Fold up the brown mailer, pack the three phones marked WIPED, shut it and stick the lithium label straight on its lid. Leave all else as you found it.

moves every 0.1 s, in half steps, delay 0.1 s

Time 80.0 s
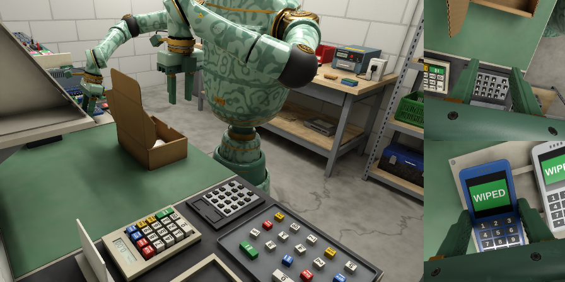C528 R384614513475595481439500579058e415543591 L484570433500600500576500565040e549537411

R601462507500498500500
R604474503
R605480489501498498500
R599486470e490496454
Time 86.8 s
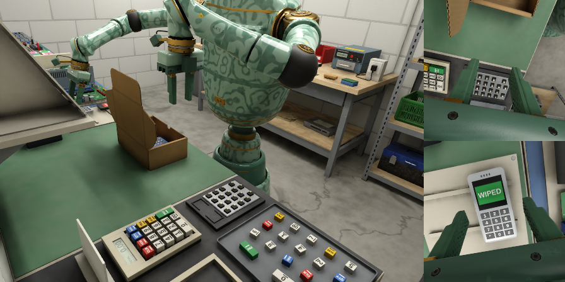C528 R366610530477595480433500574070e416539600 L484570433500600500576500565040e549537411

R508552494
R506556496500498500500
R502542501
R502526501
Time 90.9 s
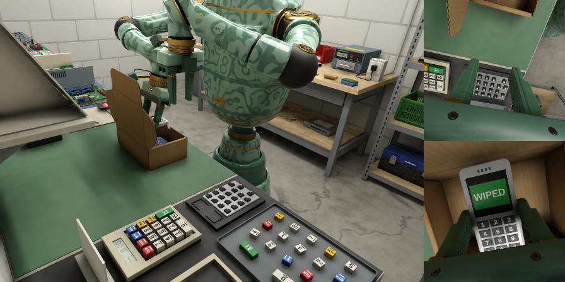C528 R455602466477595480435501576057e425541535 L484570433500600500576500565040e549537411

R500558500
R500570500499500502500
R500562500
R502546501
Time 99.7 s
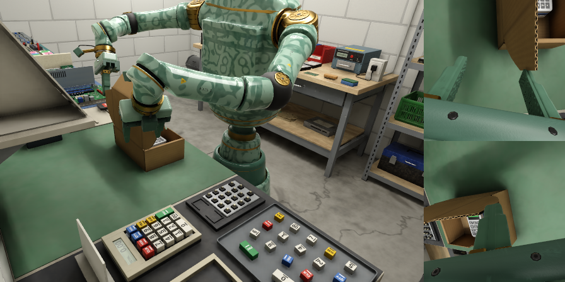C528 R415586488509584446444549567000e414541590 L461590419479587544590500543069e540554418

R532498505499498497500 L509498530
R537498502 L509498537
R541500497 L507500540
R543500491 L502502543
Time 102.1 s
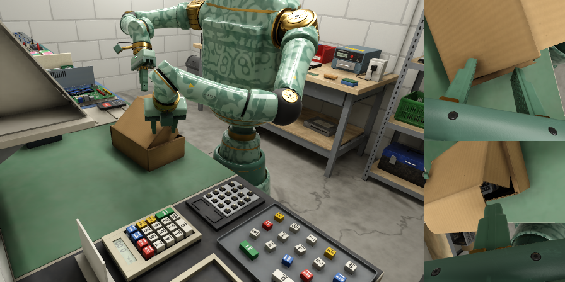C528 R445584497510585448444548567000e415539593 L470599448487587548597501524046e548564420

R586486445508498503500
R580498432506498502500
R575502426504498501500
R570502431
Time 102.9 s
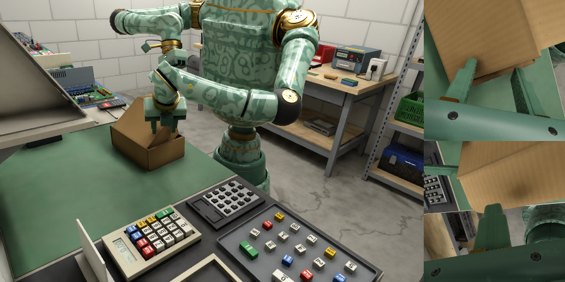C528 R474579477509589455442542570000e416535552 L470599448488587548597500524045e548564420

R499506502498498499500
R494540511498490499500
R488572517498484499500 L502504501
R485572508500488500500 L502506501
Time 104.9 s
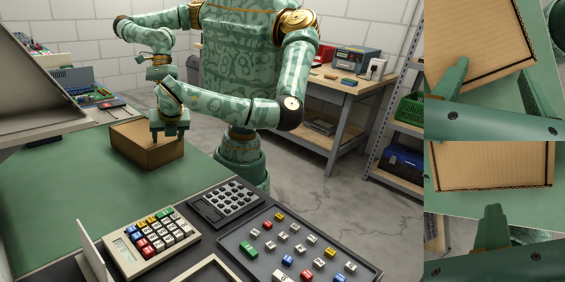C528 R461593488501591459420526554000e414541568 L473608450487586549597501524064e551569422

R385502522509462554536
R381506515509462556500
R382508513511462556500
R385506510509462556500
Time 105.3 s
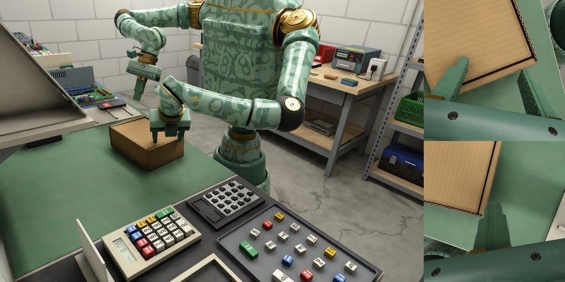C528 R435593496472588462405482527000e413538578 L473608450486586548597502524064e552570422

R386506508509462556500
R386506508509462556500e506500546
R386506506509462556500e506496544
R388504507507462553500
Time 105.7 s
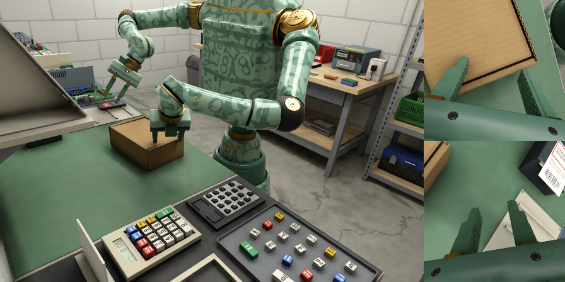C528 R410594498450575457417444498036e414539588 L473608450486586548597502524064e552570422

R388504507509462554500
R391502505507462555500
R399504504506464551500
R437504504504478531500
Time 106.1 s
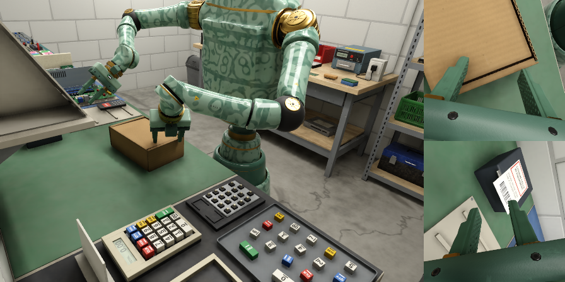C528 R387595500437555445450417475036e415539597 L473608450486586548597502524064e552570422

R477500501502492513500
hold
hold
hold
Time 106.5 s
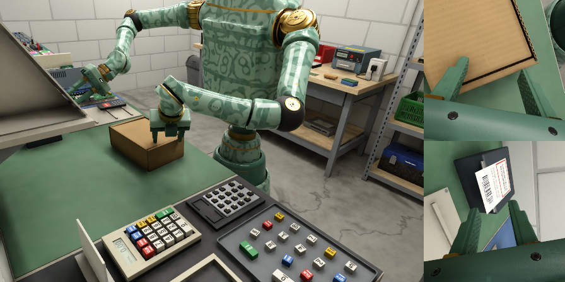C528 R379595500435547440466412468036e416540599 L473608450486586548597502524064e552570422

hold
R499502497
R497502497
R497502497
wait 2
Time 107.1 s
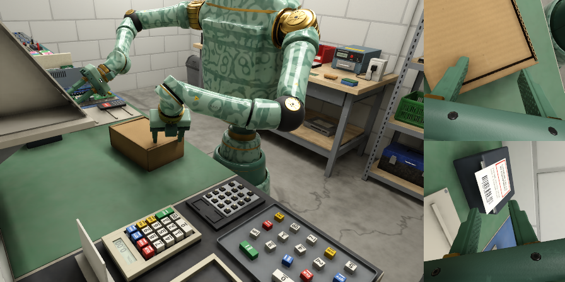C528 R378595500435547440466412468036e416540599 L473608450486586548597502524064e552570422

R483530482493500508500 L503480497496496492500
R467558466487500515500 L506444494491490489496
R467550461490500511500e499542451 L508426484485482487500e494450473
R470528469e496520454 L516432478482476485500
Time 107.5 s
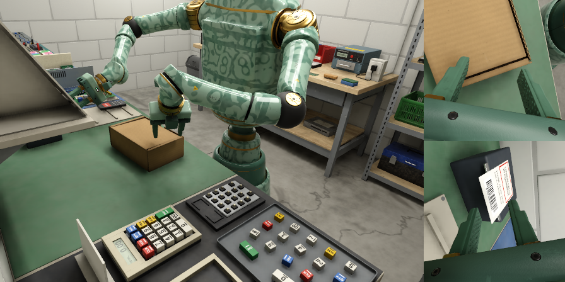C528 R375602496433541438470409473036e416546595 L473603449487588545596500527063e551566420

R477512475 L523438474477472486500
R482506484500500500464 L525442470477472486500
R490502492 L523444468477472486500
R499498497 L523444468477474486500
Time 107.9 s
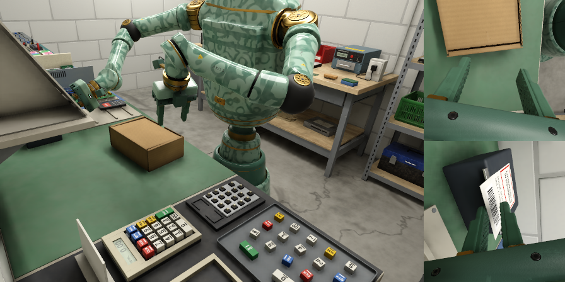C528 R369606490432538438472407474003e415548587 L478588443489596526587497549060e552553414

R500492500 L525444468479474487500
R499478497 L526442467479472487500
R497458497500500500500 L528442467477472486500
R497444497 L527444471479474487500
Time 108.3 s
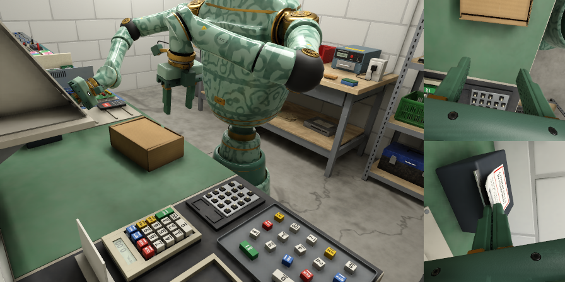C528 R368602490432538438472407475000e415547588 L483576436495600508575498566060e553539410

R500434500 L516466484488484492500
R510428501e495458515
R542436489503498499500 L500500500499500497500
R575448472503496497500 L500500500
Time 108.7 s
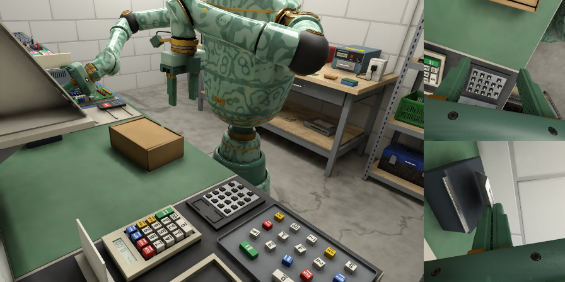C528 R369589490432538437472407475000e414540591 L486570433500600500568500573060e553529409

R592458464503496497500
R599462464503498497500
R600470466504498495500e493490458
R602478467506496494500
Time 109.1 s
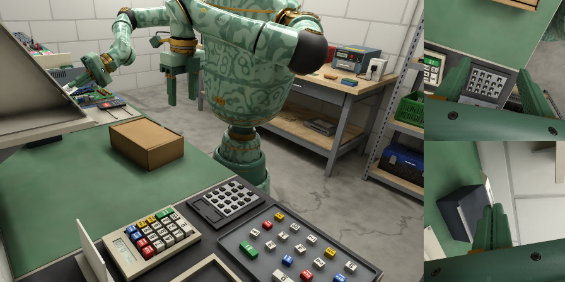C528 R390579482434541437470409472000e413537587 L486570432500600499568500573060e552529409

R604488467512496489500
R608496469518498483500
R609502471522500478500e504484413
R609506471523500476500e511478405
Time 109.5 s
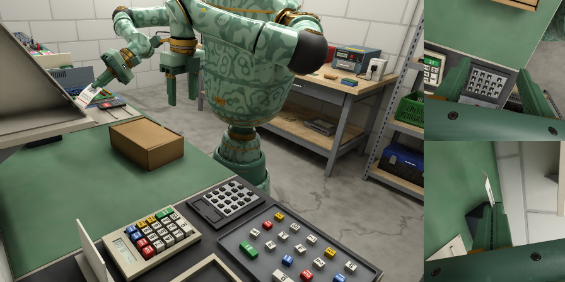C528 R412577476441554441462416462000e412535574 L486570433500600499568500573060e552529409

R608506473525500475500
R608506473525500475500
R608506475525502475500
R603506478525502477500
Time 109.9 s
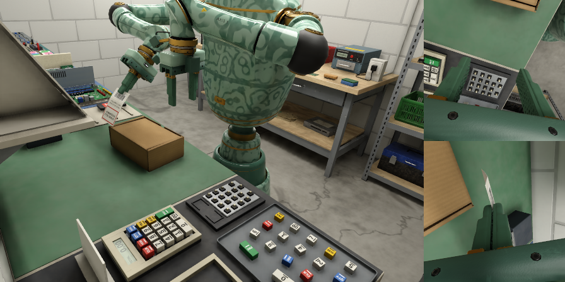C528 R436578469452574452448432448000e415530554 L486570433500600499568500573060e552529409

R563502488516500484500
R522500497
R502500501
hold
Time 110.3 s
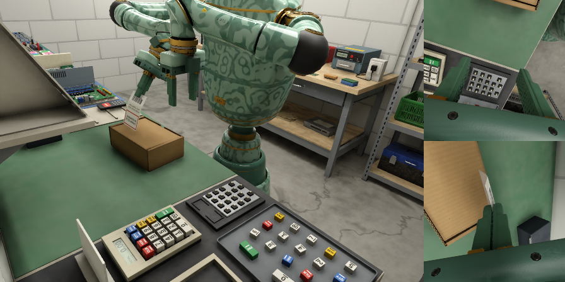C528 R447579467459582460442443442000e420527542 L486570432500600499568500573060e552529409

R500502500 L497504503502500501460
R501518496500498500500 L468524514512498502460
R504536495500496500500 L436546527521498505460
R509540505500496500500 L420558532525498506479e444566523
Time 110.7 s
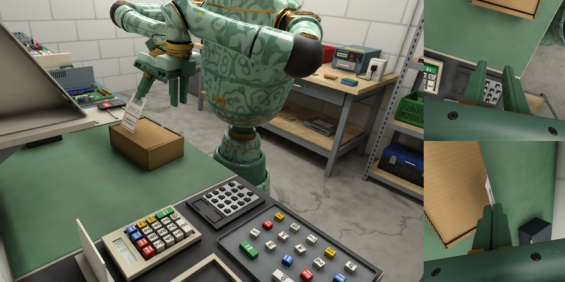C528 R447582466460582459442443442000e420528542 L481573435499600505568497574009e550531410

R518534516 L417560533527498507500e441570531
R524528523 L419558534525496506500
R522526522 L421556535525496506500
R518530521 L423556542527498507500
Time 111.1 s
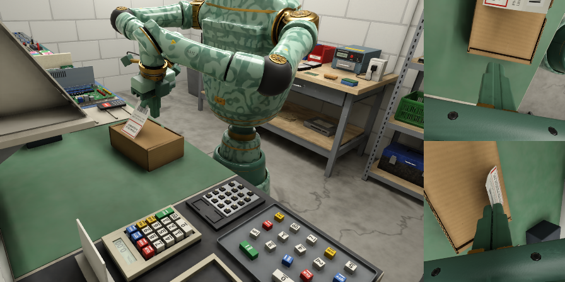C528 R451589469461582459443443441000e421533541 L464586441496597524567485573000e538544416

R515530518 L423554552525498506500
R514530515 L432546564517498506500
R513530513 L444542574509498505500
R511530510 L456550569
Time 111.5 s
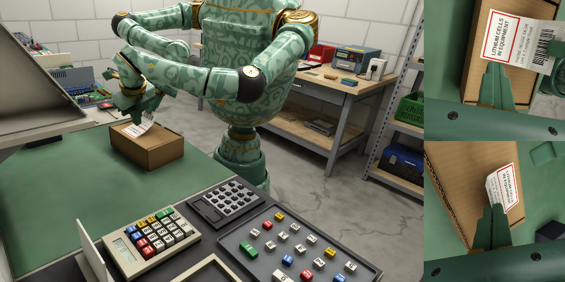C528 R454596473460582459443443441000e421537541 L448597453492592539566476571000e525553426

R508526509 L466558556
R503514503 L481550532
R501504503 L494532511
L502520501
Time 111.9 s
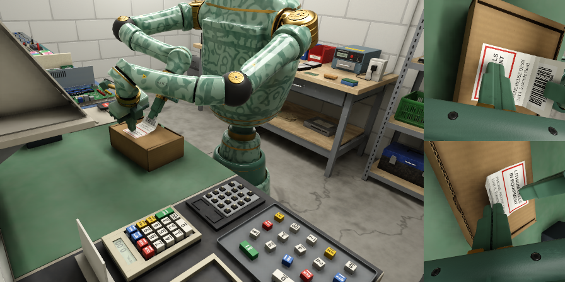C528 R455600474460582459443443441000e422541541 L442607463492591540566476571000e519559435

R502500501500500500526 L502516501
hold
hold
hold
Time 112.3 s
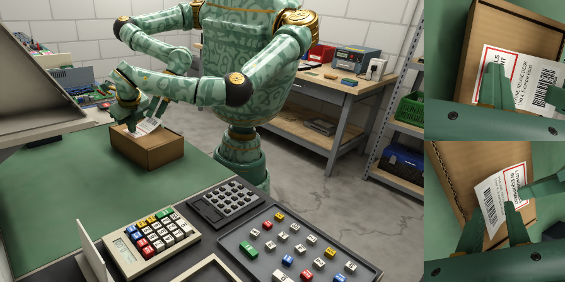C528 R456600474460582459443443441026e422541541 L442608463491591539567476571000e519560436

R501498503
R511496512506500494500
R518496521513500487500
R514498515510500491500
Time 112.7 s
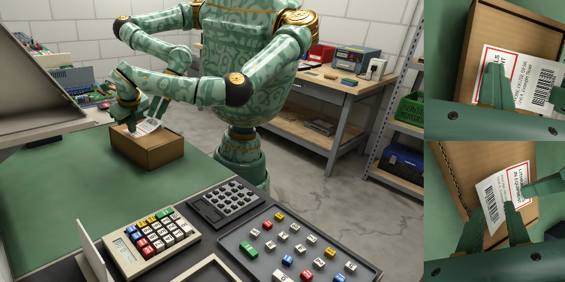C528 R457600476463584461441446439026e422541541 L442608463491591539567476571000e519560436

hold
hold
R498498499
R494500504 L502512501
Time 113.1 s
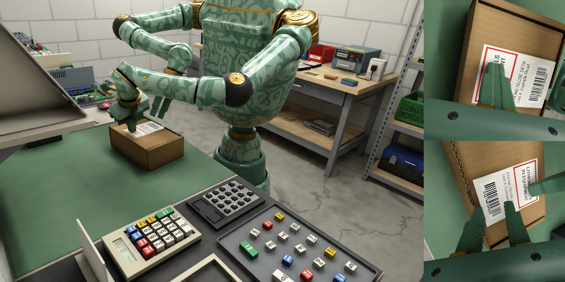C528 R458600477465586463440450438026e421540541 L442608463491591539567476571000e519560436

R468508525 L502498501
R439516549503500499500 L505482504
R425508561506500494500 L524480523
R423492559512500489500 L541488541
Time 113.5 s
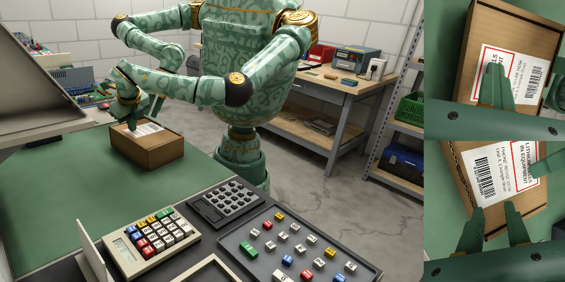C528 R449602484466587465439451437026e418540550 L443606463491592539566476571000e519559435

R428470545518500485500 L533510534
R429450535522500480540 L516524516
R432436528525500477540 L505524504
R437430523525502477540 L501514503
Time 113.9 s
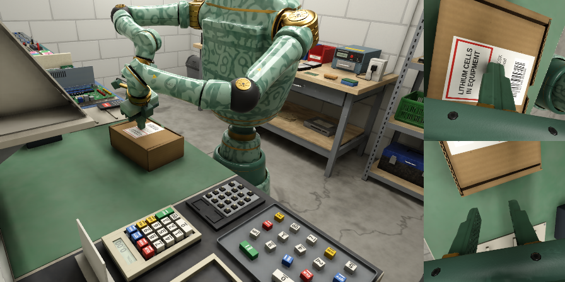C528 R436596493476594475435465432037e412533568 L448608469491592539566476571000e524562433

R440426520521502482540 L502512501
R444432517515500488533 L502508501
R463458511509500492500 L502494501
R486484504 L504480506
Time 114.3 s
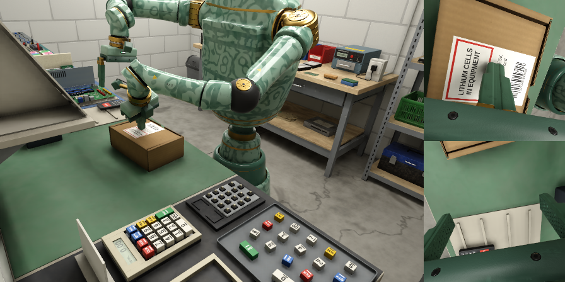C528 R421579498490599489431485429110e412522574 L448608469491591539566476571000e524563433

L525478527
R502498501499500502500 L542490544
R502500501 L535512535
L515526518
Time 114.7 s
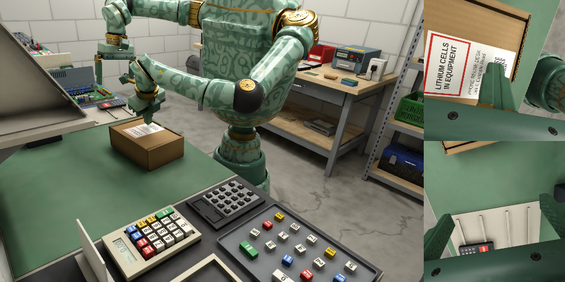C528 R421579498491599490431486429110e412521575 L454606475491592539566476571000e526562431

L503524505
L502514501
hold
hold
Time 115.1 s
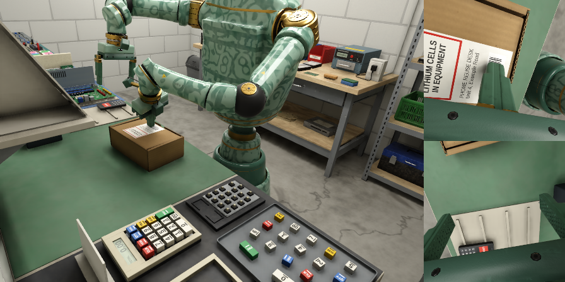C528 R421579498490599490431486429110e412521574 L455609476491591539566476571000e528565431

hold
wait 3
R501498503
hold
R500500500
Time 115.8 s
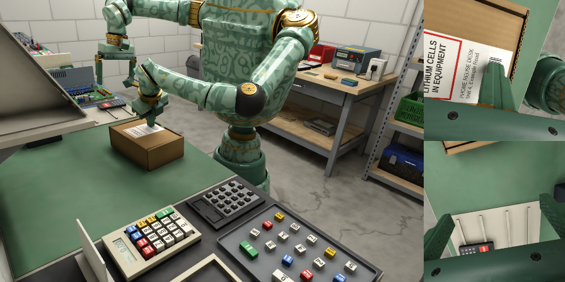C528 R421579498491599490431486429110e412521575 L455609476491591539566476571000e528565431

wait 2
L503472497492500497500
L508434490485502495540
L520418471482502496540
L536428451482502496540e512442464
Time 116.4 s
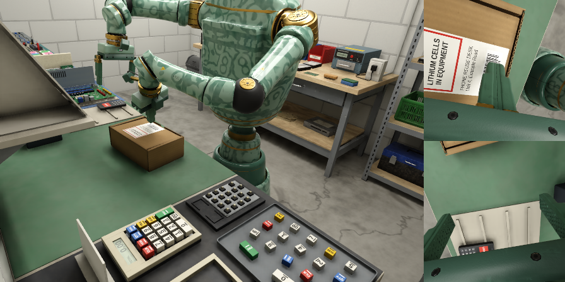C528 R421579498491599490431486429110e412522575 L455605476492593536566478572000e526559429

L543440434482502496540e525448462
L546448425480502496540e532448460
L549452424481502494531
L551454424481502494500
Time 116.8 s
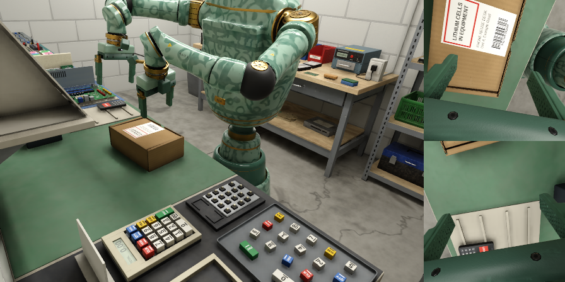C528 R421579498491599490431486429110e412521575 L464589462495598521567488573092e531548421

L551454424482502496500
L551454424482502496500
L551454424480502496500
L547458429483502494500
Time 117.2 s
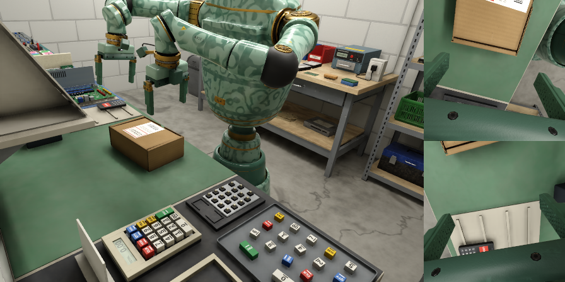C528 R421579498491599490431486429110e412521575 L474579446498600508567496574110e541537413

L530472455489502496500
hold
hold
hold
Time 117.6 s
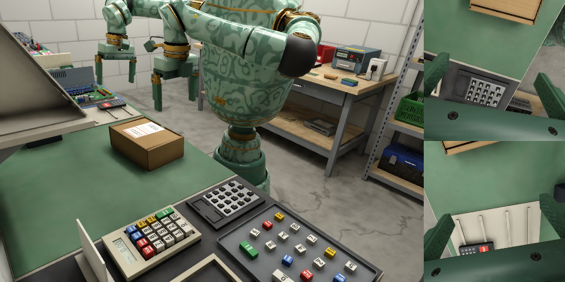C528 R421579498491599490431486429110e412522575 L481574436500600500568500573110e547531411

hold
hold
hold
hold
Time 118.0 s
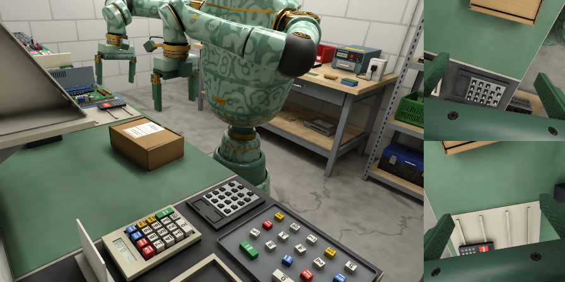C528 R421579498491599490431486429110e412521575 L481574436500600500568500573110e547531411

hold
hold
hold
hold
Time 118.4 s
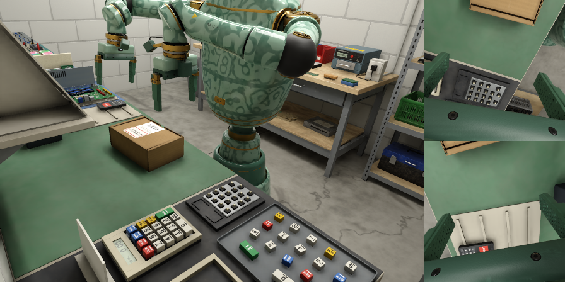C528 R421579498491599490431486429110e412521575 L481574436500600500568500573110e547531411

done
